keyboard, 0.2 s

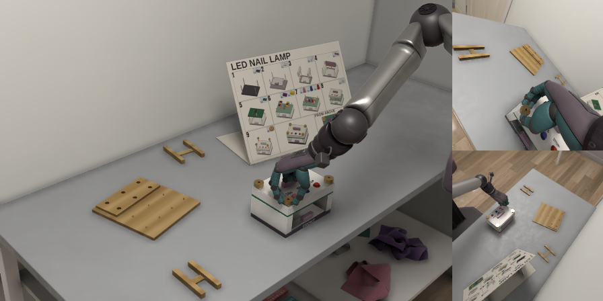R 173 784 1171, 1 100 -1, -92 1 39, 17, tips 15 30 124, 24 63 125, 6 63 125, -10 41 57, -22 41 52. Base. Camera 891, 2 49 87, 100 -3 0

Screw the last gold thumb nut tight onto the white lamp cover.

> s1 e8 x15 index 0 -2 0 middle 0 -1 0 ring 0 1 -1
